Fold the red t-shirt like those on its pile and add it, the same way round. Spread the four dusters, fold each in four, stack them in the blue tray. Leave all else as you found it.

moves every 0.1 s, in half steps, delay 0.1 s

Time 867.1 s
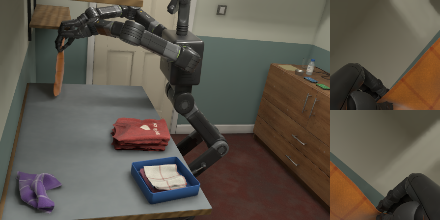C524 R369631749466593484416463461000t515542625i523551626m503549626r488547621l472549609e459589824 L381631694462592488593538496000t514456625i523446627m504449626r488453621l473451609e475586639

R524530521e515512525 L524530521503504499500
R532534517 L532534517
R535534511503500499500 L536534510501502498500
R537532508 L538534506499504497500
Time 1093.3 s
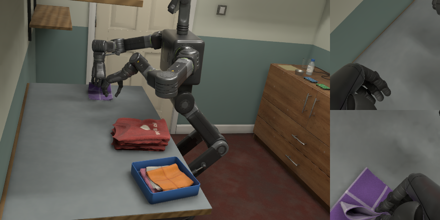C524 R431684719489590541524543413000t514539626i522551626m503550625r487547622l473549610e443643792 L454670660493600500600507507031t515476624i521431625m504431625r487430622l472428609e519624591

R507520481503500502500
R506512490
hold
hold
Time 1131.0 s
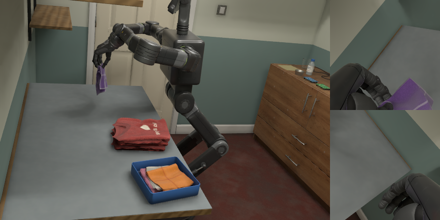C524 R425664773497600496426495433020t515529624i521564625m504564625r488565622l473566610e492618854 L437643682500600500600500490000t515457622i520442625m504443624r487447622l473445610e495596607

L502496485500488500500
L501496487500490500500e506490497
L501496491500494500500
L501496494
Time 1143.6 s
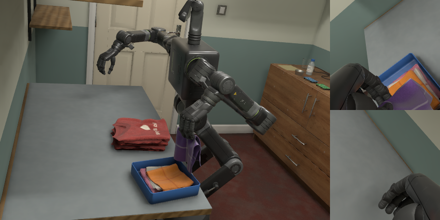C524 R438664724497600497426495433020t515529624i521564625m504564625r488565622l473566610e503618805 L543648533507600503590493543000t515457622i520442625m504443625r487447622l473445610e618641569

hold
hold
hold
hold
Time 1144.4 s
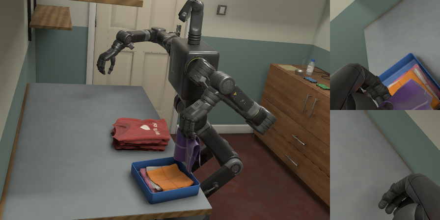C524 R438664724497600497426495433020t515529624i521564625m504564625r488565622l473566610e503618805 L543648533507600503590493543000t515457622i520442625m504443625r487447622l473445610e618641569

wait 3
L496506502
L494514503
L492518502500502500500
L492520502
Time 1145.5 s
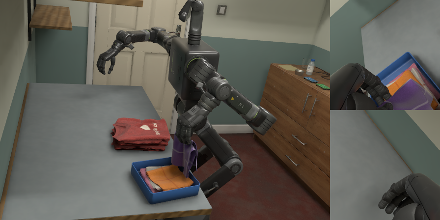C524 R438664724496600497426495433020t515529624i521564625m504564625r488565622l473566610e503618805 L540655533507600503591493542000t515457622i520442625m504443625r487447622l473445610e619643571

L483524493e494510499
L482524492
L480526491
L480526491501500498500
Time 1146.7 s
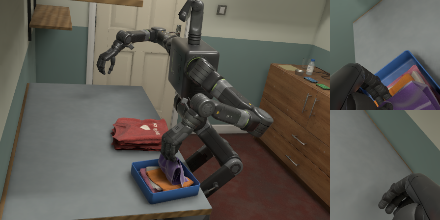C524 R438664724496600497426495433020t515529624i521564625m504564625r488565622l473566610e503618805 L528671527510599505590488542000t515457622i520442625m504443625r487447622l473445610e613642564

L476524490501500498500
L478524490501500498500
L478522490501500498500
L478522490502500497500
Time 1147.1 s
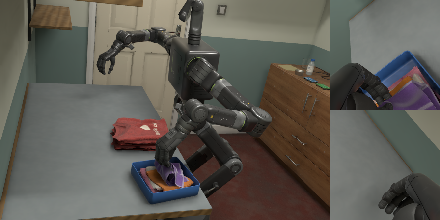C524 R438664724496600497426495433020t515529624i521564625m504564625r488565622l473566610e503618805 L524676525512599506590487541000t515457622i520442625m504443625r487447622l473445610e610640561

L479522492e483498485
L482522492499498497500e484502488
L482520492499498497500
L482518492500500496500
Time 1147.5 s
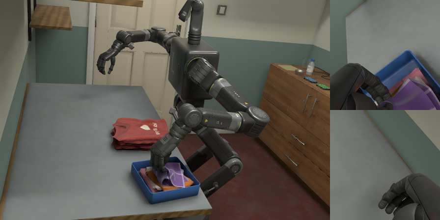C524 R438664724496600497426495433020t515529624i521564625m504564625r488565622l473566610e503618805 L520681523514599507589484542000t515457622i520442625m504443625r487447622l473445610e607639558

L483516493
L483516493501500498500
L484516495501500498500
L487512495
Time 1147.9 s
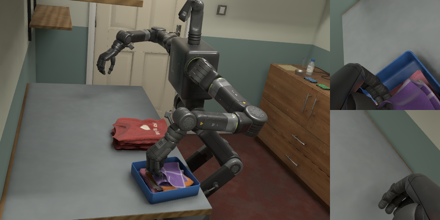C524 R438664724496600497426495433020t515529624i521564625m504564625r488565622l473566610e503618805 L518684522516598507589483542000t515457622i520442625m504443625r487447622l473445610e604638556

L492506498501500498500
hold
L497500501
hold
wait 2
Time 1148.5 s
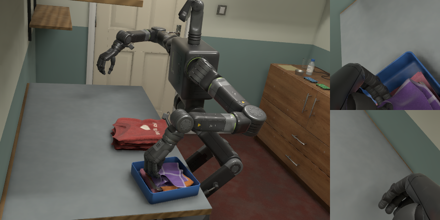C524 R438664724496600497426495433020t515529624i521564625m504564625r488565622l473566610e503618805 L517685521517598508589481541000t515457622i520442625m504443625r487447622l473445610e603637554

L498506499
L497514498499500502500
L495516497498500503500
L494514499497500505500m500505498
L496510500t502489497i500510497m500504499r500499500l500498500
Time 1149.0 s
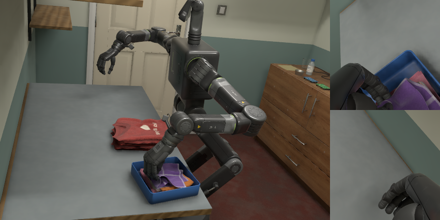C524 R438664724496600497426495433020t515529624i521564625m504564625r488565622l473566610e503618805 L516688521515599507589483542000t515457622i520442625m504443625r487447622l473445610e603637555

L496504500498500503500t500501501i501502499m500499500r500494500l500495500
L494500499497500505500t500509502i501498500m500497500r500492500l499492500
L494500499497500505500t499510502m500498500r501494500l500494500
L494498499498500503500t499513502i500494500m500495500r500494500l500494500e501514505
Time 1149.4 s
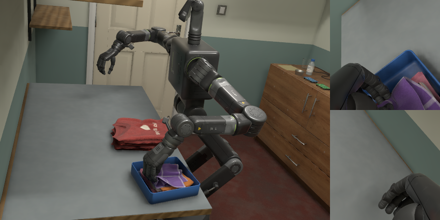C524 R438664724496600497426495433020t515529624i521564625m504564625r488565622l473566610e503618805 L515689520512599505590487542006t515462623i521441625m504441625r487441622l472439610e604638555

L494498499498500503500t500510501i500496500m500497500r500497500e502508504
L490498497t500506500e498502499
L491496495t501500500
L490492494t500498500
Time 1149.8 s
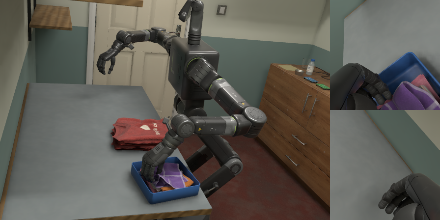C524 R438664724497600497426495433020t515529624i521564625m504564625r488565622l473566610e503618805 L514689520510599504590489542020t515472624i521437625m504437625r487437622l473435610e604639556

L489490496m500499500r500499500l500499500
L488484497
L490480497t500501500i500499500m500499500r500498500l500498500
L494474499
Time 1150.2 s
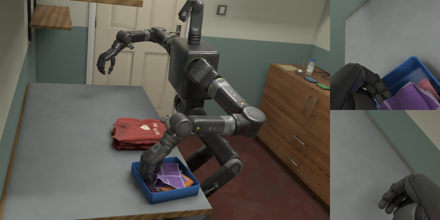C524 R438664724496600497426495433020t515529624i521564625m504564625r488565622l473566610e503618805 L513687519510599504590489542019t515470624i521437625m504437625r487436622l473434610e602638554

L496468500t500503500i500497500m500497500r500497500l500497500
L501462503499500502500t500502500
L505462503498500503500e505510508
L503474502
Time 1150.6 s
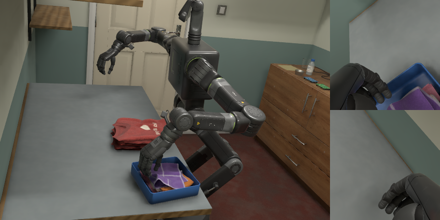C524 R438664724497600497426495433020t515529624i521564625m504564625r488565622l473566610e503618805 L512680519509600504590490542024t515473624i521434625m504434625r487433622l473431610e603638554

hold
hold
hold
L502482501t500506500i500494500m500495500r500495500l500494500
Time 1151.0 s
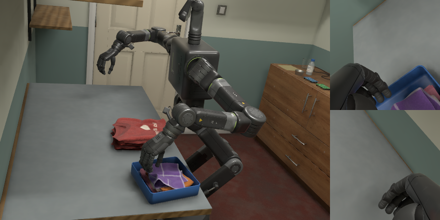C524 R438664724497600497426495433020t515529624i521564625m504564625r488565622l473566610e503618805 L513678519508600503590491542024t515473624i521434625m504433625r487433622l472431610e602638555

L505464503t500511500i500489500m500489500r500489500l500489500
L510450506t500512500i500488500m500488500r500488500l500488499
L514446508
L517444510e501506503
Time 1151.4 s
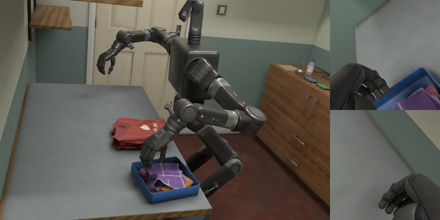C524 R438664724497600497426495433020t515529624i521564625m504564625r488565622l473566610e503618805 L515670520508600503590491542046t515483624i521423625m504423625r487422622l472420609e603637555

L521446512l500499500
L529450515502500501500
L536452517
L543456521
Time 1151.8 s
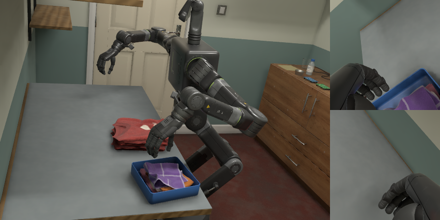C524 R438664724497600497426495433020t515529624i521564625m504564625r488565622l473566610e503618805 L520660522507600504590492542050t515486624i521421625m504421625r487420622l472418609e605639557

L547458523500500500500e520514521
L549466524e522518525
L549470524500500500500e520520526
L545476522
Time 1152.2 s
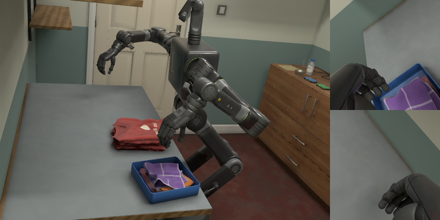C524 R438664724497600497426495433020t515529624i521564625m504564625r488565622l473566610e503618805 L530652527506600503590493542050t515486624i521421625m504421625r487420622l472418609e610642562

L540482519500500500500
L525492513
hold
hold
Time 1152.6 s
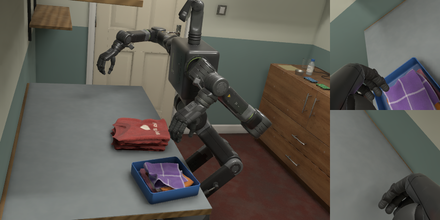C524 R438664724496600497426495433020t515529624i521564625m504564625r488565622l473566610e503618805 L537649530506600503590493542050t515486624i521421625m504421625r487420622l472418609e613644565

hold
hold
L497498498500492500500t500503500i500497500m500497500r500497500l500498500
L495500497500482500500t500507500i500493500m500493500r500493500l501496501
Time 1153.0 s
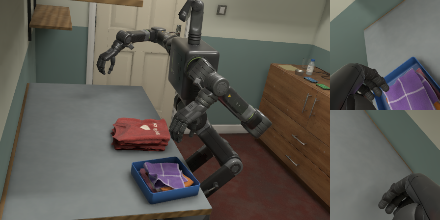C524 R438664724497600497426495433020t515529624i521564625m504564625r488565622l473566610e503618805 L537649530506600503590493543050t515486624i521421625m504421625r487420622l472418609e612644565

L496502495497476501500
L496506495497474501500e500508504
L496510495497470501500l500498499
L494514494499468502500
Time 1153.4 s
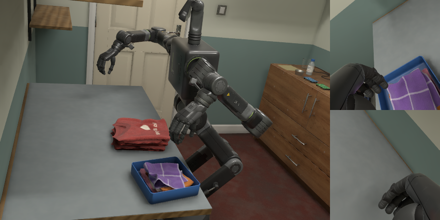C524 R438664724496600497426495433020t515529624i521564625m504564625r488565622l473566610e503618805 L537650529505600503582494558063t515492624i521414625m504414625r487414622l473414610e613644566

L494518494499466502500
L494522494497464501500
L496528495497462501500
L496532495496462502500e502510508
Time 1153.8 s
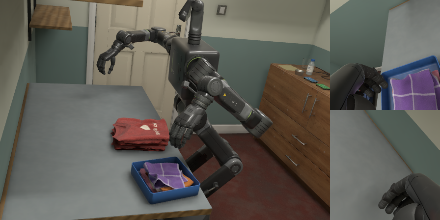C524 R438664724496600497426495433020t515529624i521564625m504564625r488565622l473566610e503618805 L536654528503600503565495576064t515493624i521414625m504414625r487413622l473412609e614644567

L494534494496462502500
L494538494497464501500
L495540492497464501500
L497544494497464501500
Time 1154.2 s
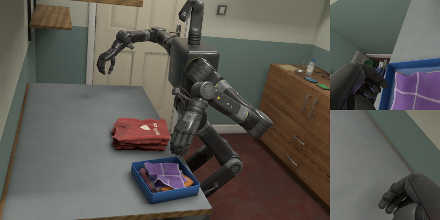C524 R438664724497600497426495433020t515529624i521564625m504564625r488565622l473566610e503618805 L535662527502600502543498590064t515493624i521414625m504414625r487413622l473412609e614645568

L496544495497464501500e495506497
L496544495499466502500e491508495
L494546494499470502500e491506495
L496550495500474500500e491506495
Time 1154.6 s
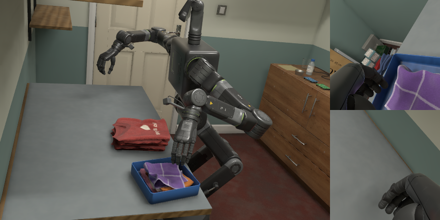C524 R438664724497600497426495433020t515529624i521564625m504564625r488565622l473566610e503618805 L535671526500600501519499598064t515493624i521414625m504414625r487413622l473412609e613646567

L498554496498478499500
L498554496498482499500
L497534498500488500500
L498514499
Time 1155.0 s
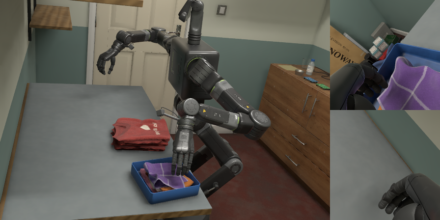C524 R438664724497600497426495433020t515529624i521564625m504564625r488565622l473566610e503618805 L535682525500600500504500600064t515493624i521414625m504414625r487413622l473412609e612646566

hold
hold
hold
L497502501
L497506501
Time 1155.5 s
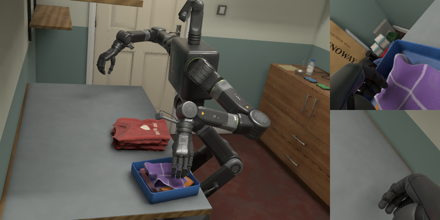C524 R438664724496600497426495433020t515529624i521564625m504564625r488565622l473566610e503618805 L535683525500600500503500600064t515493624i521414625m504414625r487413622l473412609e612646566

L497510501
L497510501
L497510501
L497510501
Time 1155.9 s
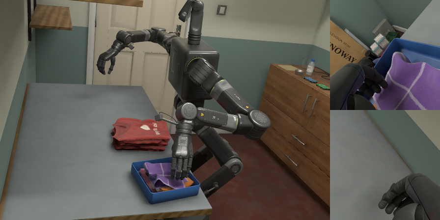C524 R438664724497600497426495433020t515529624i521564625m504564625r488565622l473566610e503618805 L534685525500600500503500600064t515493624i521414625m504414625r487413622l473412609e612646566

L499510502
L500508500
L498506499
L498506499
